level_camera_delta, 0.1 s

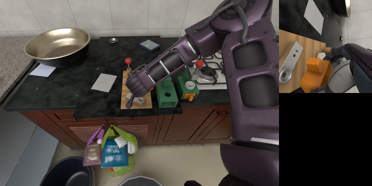R -1 427 394, 42 83 37, -66 0 75, 60, tips 13 3 105, 20 75 105, 6 76 106, -8 34 48, -18 34 43. Base. Head -11 50. Camera 542, 0 77 64, 100 0 0

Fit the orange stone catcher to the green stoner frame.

R507503477500480500485t500512500i500493500m500494500r500501499l500501500 B500500500
